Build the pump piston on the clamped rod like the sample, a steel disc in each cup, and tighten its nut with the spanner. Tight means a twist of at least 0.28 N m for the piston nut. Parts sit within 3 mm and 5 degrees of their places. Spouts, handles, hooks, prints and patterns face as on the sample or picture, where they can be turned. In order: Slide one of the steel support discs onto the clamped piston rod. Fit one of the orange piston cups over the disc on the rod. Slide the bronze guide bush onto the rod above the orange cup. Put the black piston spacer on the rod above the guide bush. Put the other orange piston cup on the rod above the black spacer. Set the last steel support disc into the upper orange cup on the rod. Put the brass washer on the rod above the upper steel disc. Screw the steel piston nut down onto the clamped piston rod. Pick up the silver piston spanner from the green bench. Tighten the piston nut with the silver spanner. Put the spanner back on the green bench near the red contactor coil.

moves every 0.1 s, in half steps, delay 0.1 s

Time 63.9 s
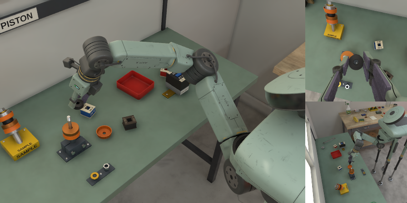C543 R444692452465591523554500584034e541672473

R469522476
R489524491
R499516497
R499506502
hold
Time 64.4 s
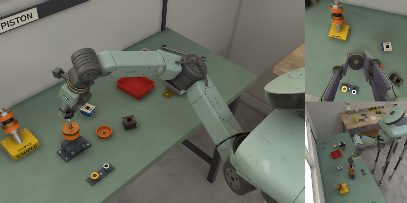C543 R440697449464591523554500584034e537675473

R500500500
hold
R500506500
R500512500
R500516500
R500518500
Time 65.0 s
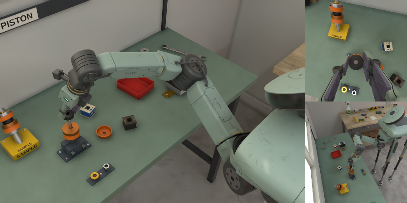C543 R440699449464591523554500584034e537676473

R502530501
R502546501
R500550500
R500544500
R500528500
